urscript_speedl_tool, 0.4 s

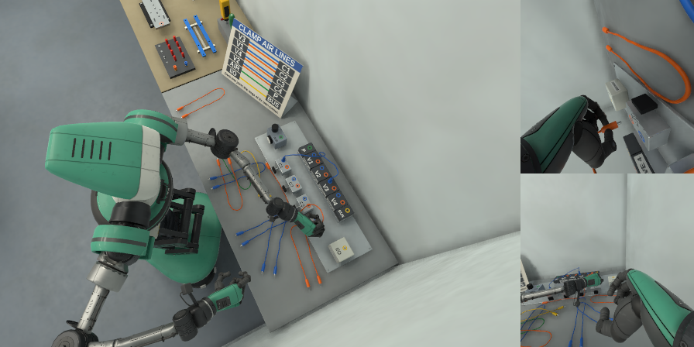R -76 1104 98, 13 71 69, 98 -19 2, 12, tips 18 27 106, 18 66 108, 6 43 74, -10 40 66, -22 39 60. L 259 1335 309, 88 38 29, -32 1 95, 0, tips 19 -36 106, 18 -57 108, 7 -45 63, -10 -43 56, -22 -42 51. Base. Camera 1425, 0 93 37, 100 0 0

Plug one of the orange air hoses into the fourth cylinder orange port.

speedl(in_tool([0.000, 0.000, 0.000, 0.00, 0.00, 0.00]), a=5) # right
rq_move(220) # right
set_thumb([0.000, 0.000, 0.000]) # right
set_index([0.000, 0.000, 0.000]) # right
set_middle([0.000, 0.000, 0.000]) # right
set_ring([0.000, 0.000, 0.000]) # right
set_little([0.000, 0.000, 0.000]) # right
speedl(in_tool([0.015, -0.001, 0.019, 0.00, -0.03, -0.01]), a=5) # left
rq_move(255) # left
set_thumb([0.000, 0.000, 0.000]) # left
set_index([0.000, 0.000, 0.000]) # left
set_middle([0.000, 0.000, 0.000]) # left
set_ring([0.000, 0.000, 0.000]) # left
set_little([0.000, 0.000, 0.000]) # left
set_base([0.000, 0.000, 0.000])
